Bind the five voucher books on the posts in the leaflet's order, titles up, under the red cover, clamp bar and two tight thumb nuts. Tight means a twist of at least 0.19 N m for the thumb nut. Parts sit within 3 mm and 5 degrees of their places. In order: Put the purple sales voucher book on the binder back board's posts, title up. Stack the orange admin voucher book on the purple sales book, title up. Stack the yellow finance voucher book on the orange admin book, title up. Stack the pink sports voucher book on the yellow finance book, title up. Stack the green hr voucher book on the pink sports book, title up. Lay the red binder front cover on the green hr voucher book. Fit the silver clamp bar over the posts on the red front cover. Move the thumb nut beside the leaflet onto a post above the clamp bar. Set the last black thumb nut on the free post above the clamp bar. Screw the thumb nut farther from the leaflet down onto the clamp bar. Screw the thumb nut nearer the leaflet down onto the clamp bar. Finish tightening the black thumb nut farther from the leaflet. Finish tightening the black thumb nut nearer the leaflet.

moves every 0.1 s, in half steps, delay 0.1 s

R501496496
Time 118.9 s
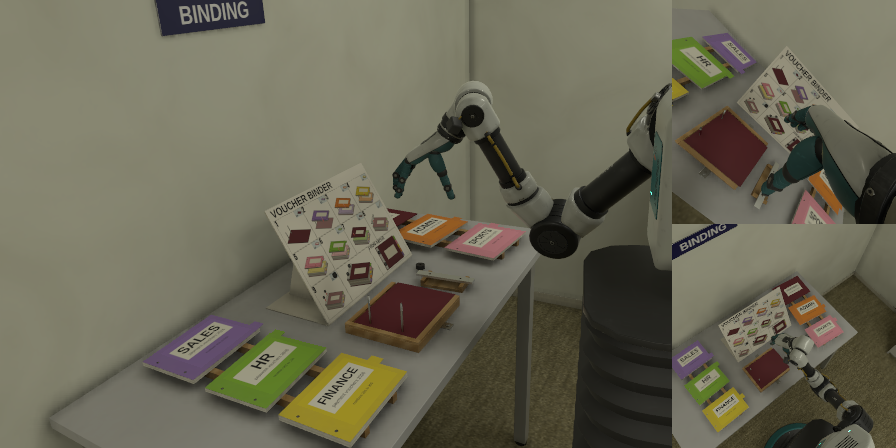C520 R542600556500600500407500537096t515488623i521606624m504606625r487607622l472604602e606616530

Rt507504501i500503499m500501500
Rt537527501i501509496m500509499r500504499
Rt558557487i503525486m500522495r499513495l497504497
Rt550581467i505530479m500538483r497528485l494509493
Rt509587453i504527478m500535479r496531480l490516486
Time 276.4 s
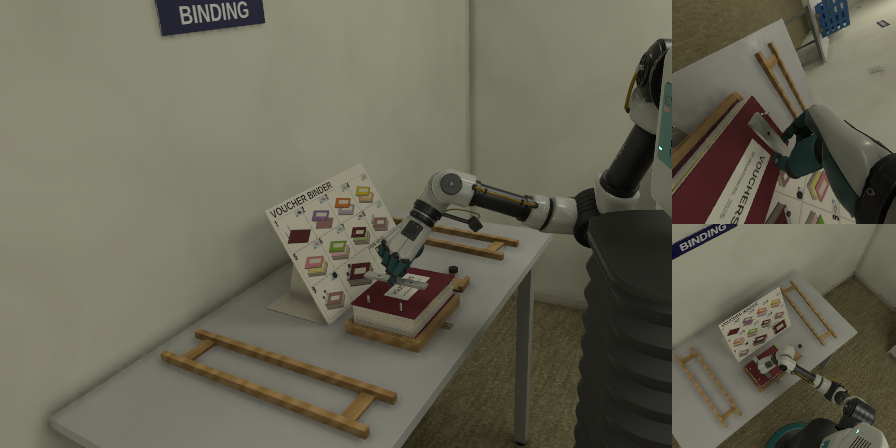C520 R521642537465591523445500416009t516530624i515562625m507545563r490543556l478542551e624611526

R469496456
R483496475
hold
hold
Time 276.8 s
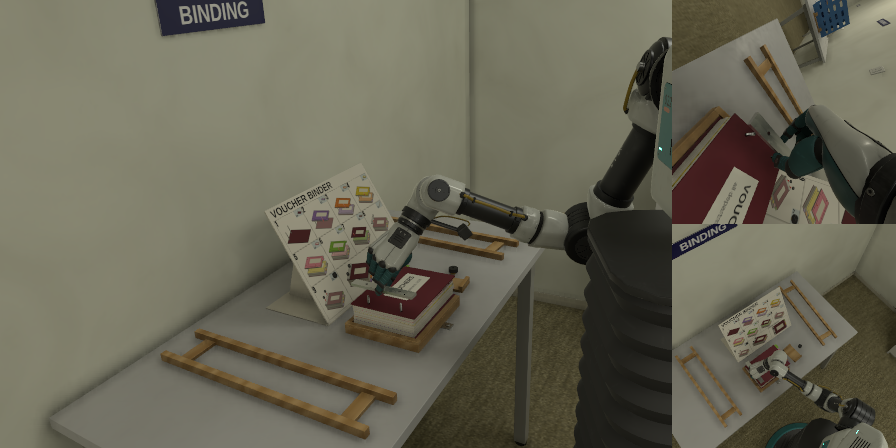C520 R514642529465591523445500417009t516530624i515562625m507545563r490543556l478542551e615613514

hold
hold
R500498498
R502502499
R502506499498500501500
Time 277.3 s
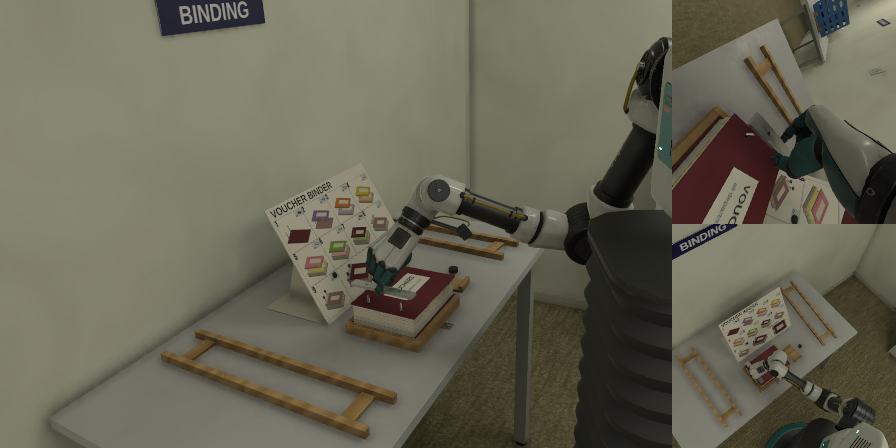C520 R514642529465591523445500417009t516530624i515562625m507545563r490543556l478542551e615613514

R504510499
R502510500498498501500
R502508499498498501500
R502508499
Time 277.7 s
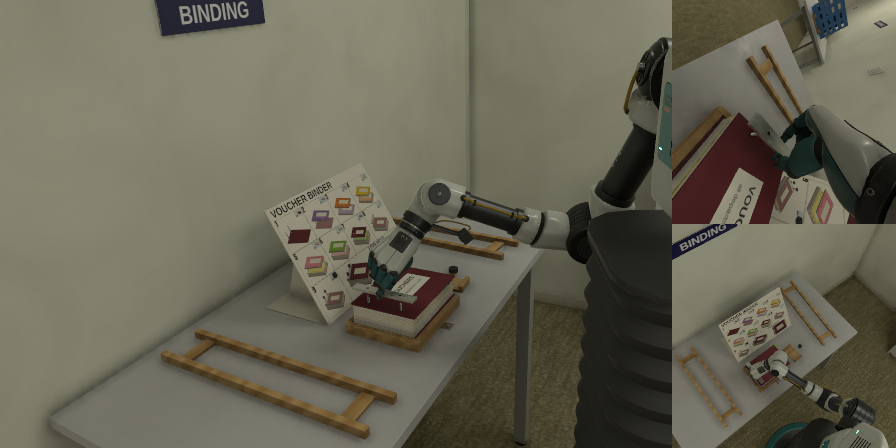C520 R515645529464591521445498416009t516530624i515562625m507545563r490543556l478542551e616613514

R503508497
R500508498
R500506498
R500506498
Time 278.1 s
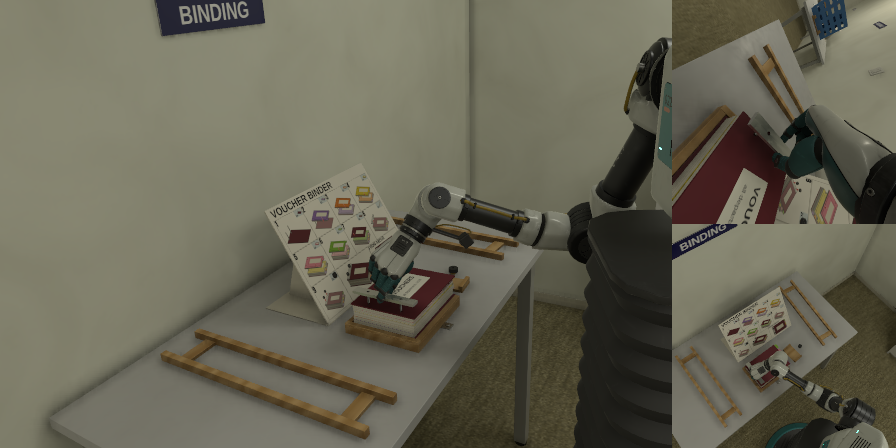C520 R515647529464591521445497416009t516530624i515562625m507545563r490543556l478542551e617614515

R501504496
R501504496
R500504498
R502504499
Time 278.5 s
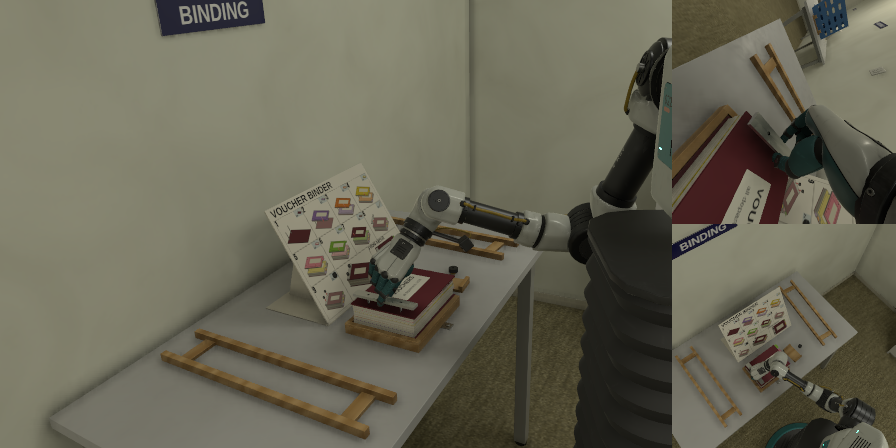C520 R515649529464591521445497416009t516530624i515562625m507545563r490543556l478542551e617614514

R502504499
R500506498
R500508498
R500506498
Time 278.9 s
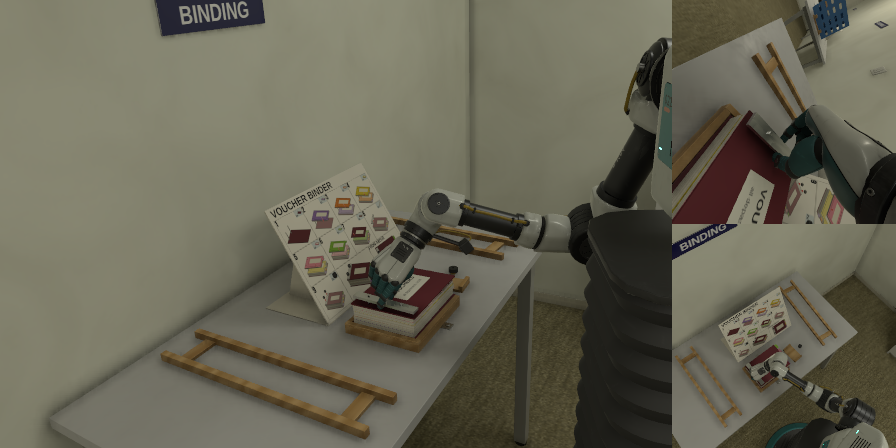C520 R515650529464591521445497416009t516530624i515562625m507545563r490543556l478542551e617614514

R502504499
R500496498
hold
hold
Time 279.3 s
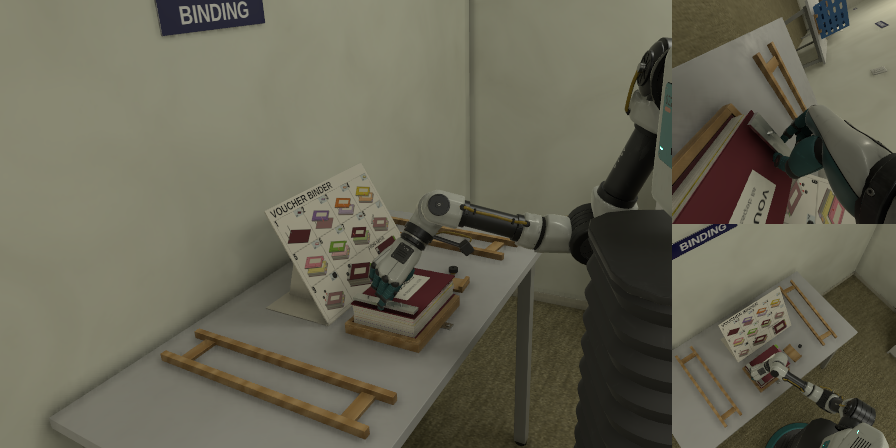C520 R515651529464591521445497416009t515530623i515562625m507545563r490543556l478542551e617614514

hold
hold
hold
R502498499t501505499i501495499
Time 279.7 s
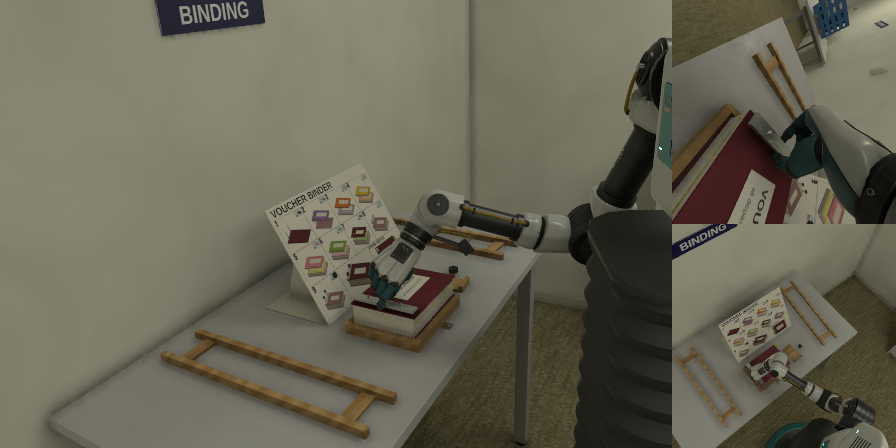C520 R515651529464591521445497416009t515530623i515562625m507545563r490543556l478542551e617614514

Rt501500500i500499500
Rt500498500i500502500
Rt500496500i500504500
Rt500491500i500509499m500500502r500499502l500499501
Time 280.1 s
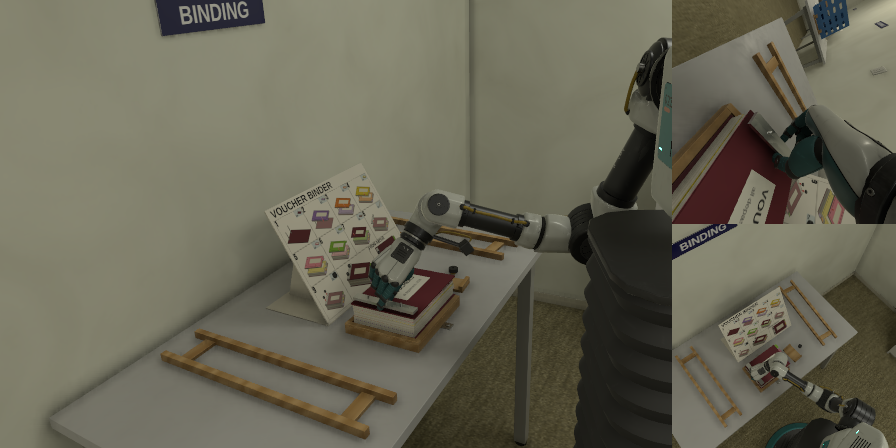C520 R515651529463591521445497416011t515529624i515564625m507545563r490543556l478542551e617614514

Rt500490501i500508500m500497504r501496504l501497503
R500496498498502501500t500490501m500498508r500499505l500499504
Rt501493501m500499507r500499503l501499503
R500498498500500500500t501495500m500501506r500501505l501499505
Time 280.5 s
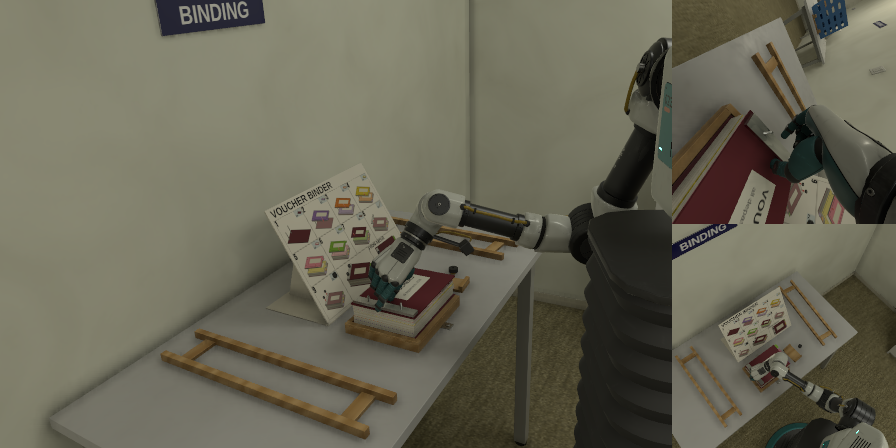C520 R515650529463591520445496417024t515519624i515573625m507542569r490541560l478540554e617614514

Rl501499504
R500498498500500500500m500501502l500500504
Rt501499500r500500502
R500490498t501500501
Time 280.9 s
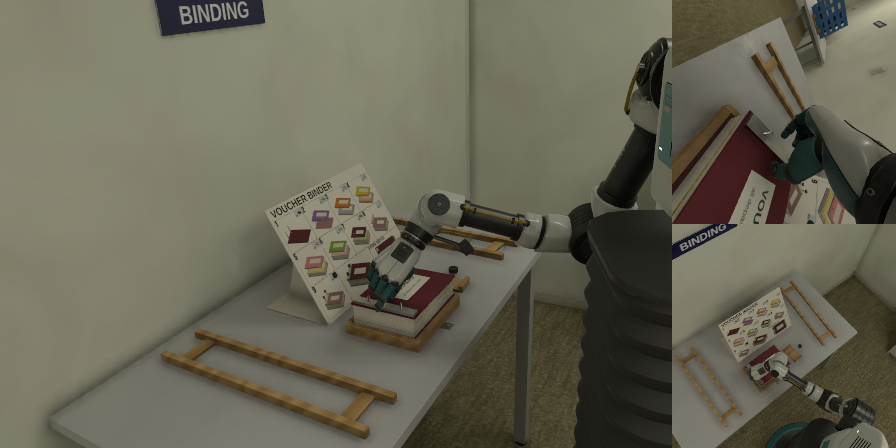C520 R515650529463591520445496417027t515516624i515573625m507544573r490542564l478539559e617614514

R500478498t501501501r500499501
R500462498502498500500t500503500r500499501
R500452498t500504500
R500456498
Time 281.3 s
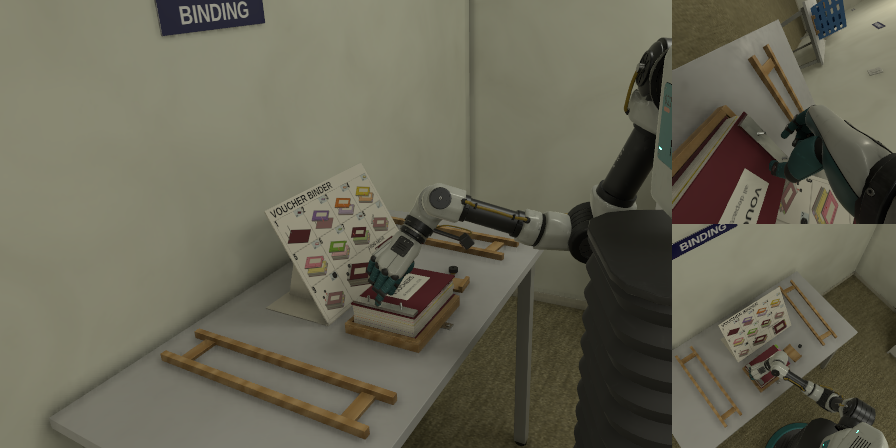C520 R515646529463591520446497416025t515518625i515573625m507544574r490540566l478539560e617614515

R500468498
R500482498
hold
hold
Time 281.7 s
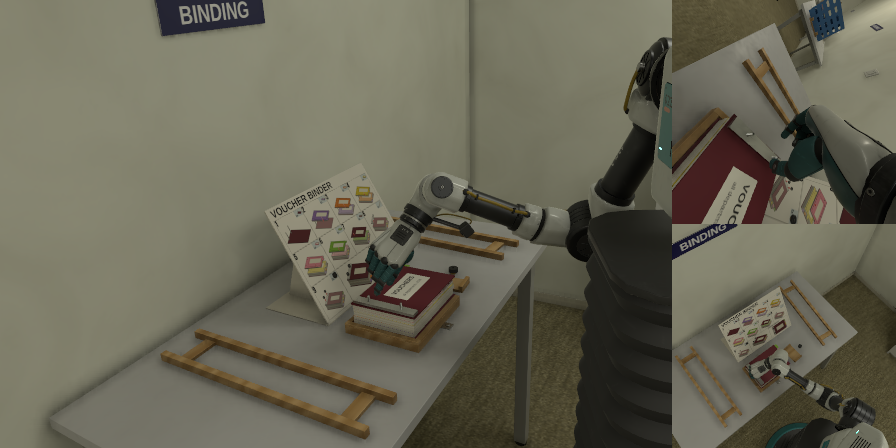C520 R515641529463591520446497416023t516520625i515573625m507544574r490540566l478539560e617613516

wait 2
R499496506502502500500
R493494519507504504500
R489492536515504508500
R486488552522506509500
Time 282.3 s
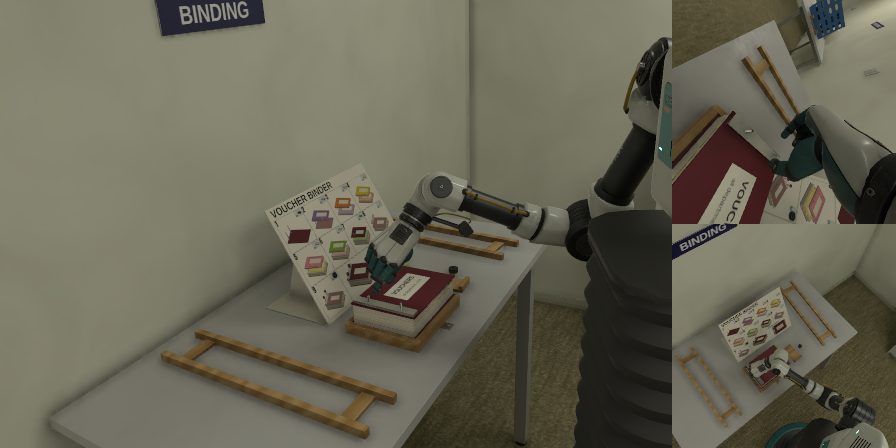C520 R515640531462590523445498417023t516520625i515573625m507544574r490540566l478539560e616613517

R483484570532506514500
R480476586538508515500
R481466598545508517500
R480452610553508519500
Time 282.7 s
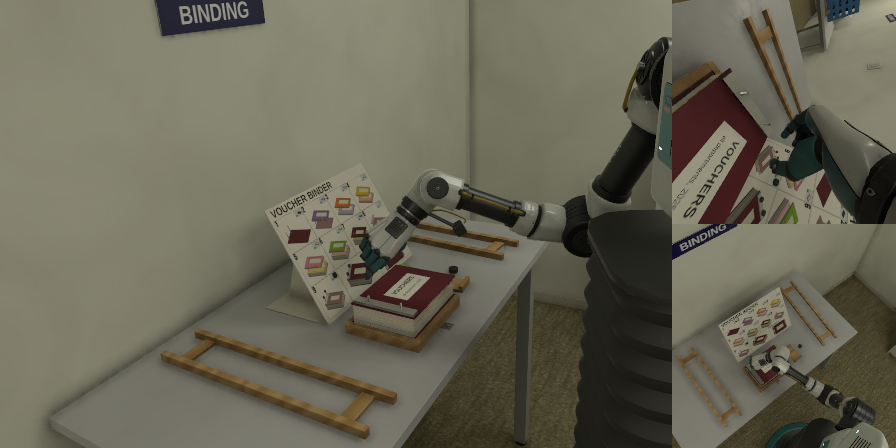C520 R511637546456580542441509420023t516520625i515573625m507544574r490540566l478539560e616611520

R481440621561508521500
R484424628569506521500
R488408629578504519500
R493388624585502516500
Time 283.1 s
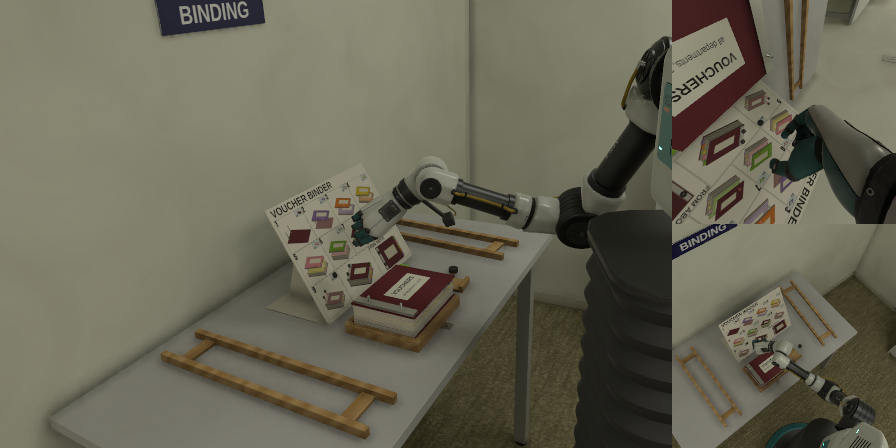C520 R506625572450550571434531432023t516520625i515573625m507544574r490540566l478539560e615609525

R497372616591500514500
R499360600596498511500
R501348582603496506500
R501344558605494500500
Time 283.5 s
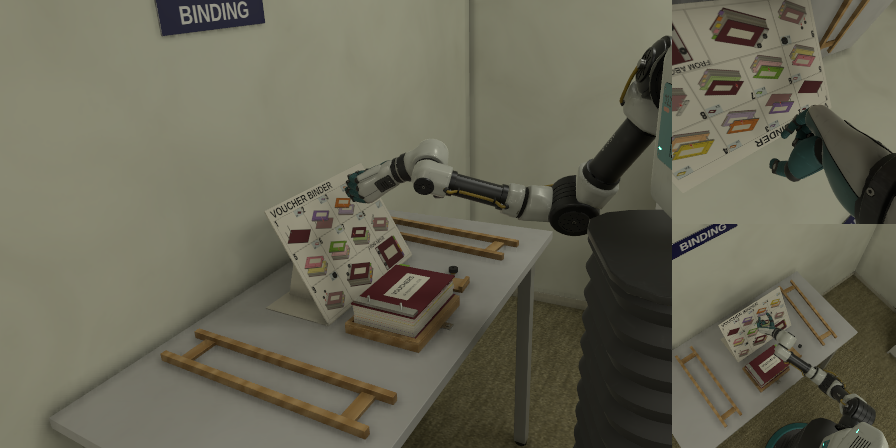C520 R505599597448495585430559461023t516520625i515573625m507544574r490540566l478539560e614605533

R500344533608492497500
R496352509611492492500
R493368488612490486500
R487388468611488481500
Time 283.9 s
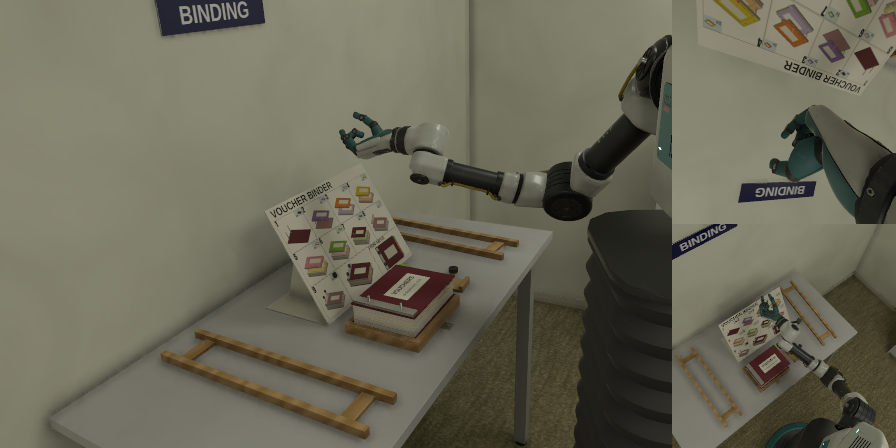C520 R504566605443440556432573509023t516520625i515573625m507544574r490540566l478539560e614599540

R484410455608486477500
R480436448607486472500
R478460445602486467500
R480486448597486466500
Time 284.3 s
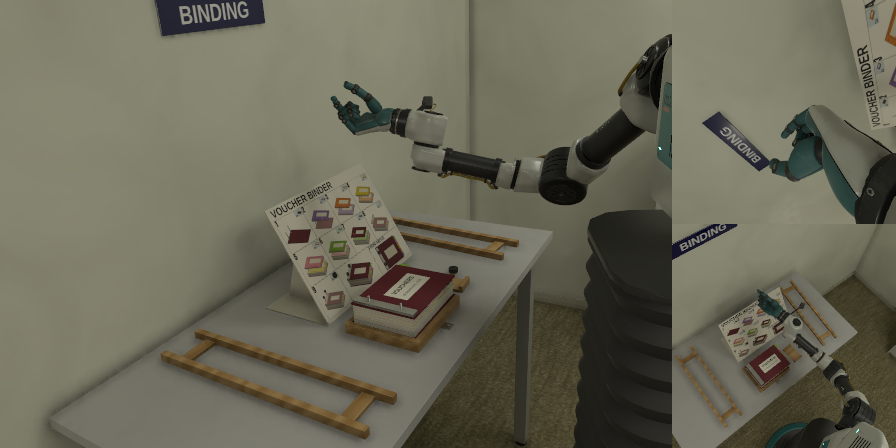C520 R500548595429430496440557556023t516520625i515573625m507544574r490540566l478539560e615593547

R482512455591486462500
R488532464584484460500
R495546476578484459500
R503556488569484459500
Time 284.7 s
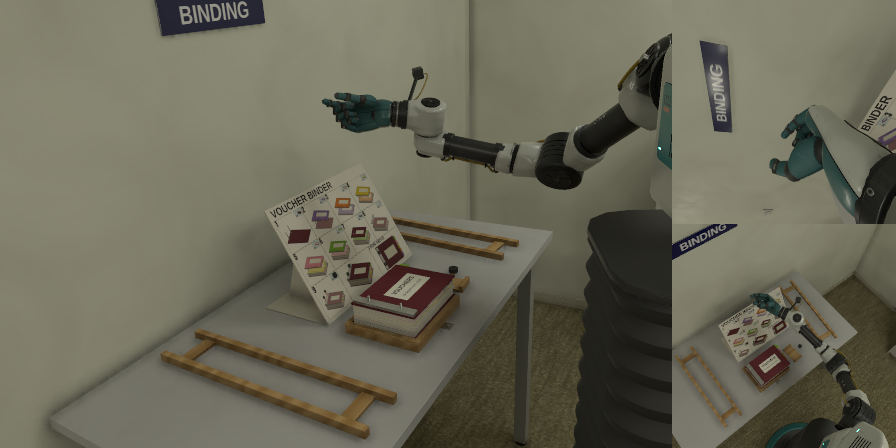C520 R496551585418468453444528578023t516520625i515573625m507544574r490540566l478539560e615587553

R509560498563486460500
R513562505554488462500
R518558510548488464500
R521554515541490467500
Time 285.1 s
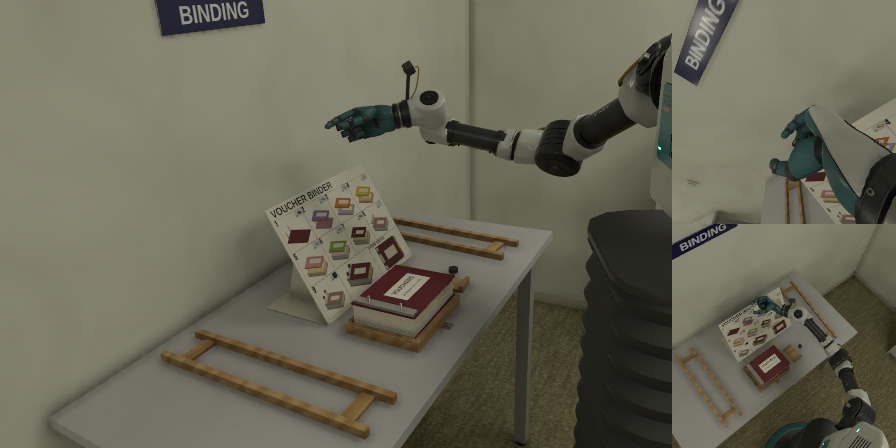C520 R497566584421515441441507580023t516520625i515573625m507544574r490540566l478539560e617581557

R524546518534492469500
R523538516527492474500
R521528513521494480500
R516518510514496485500
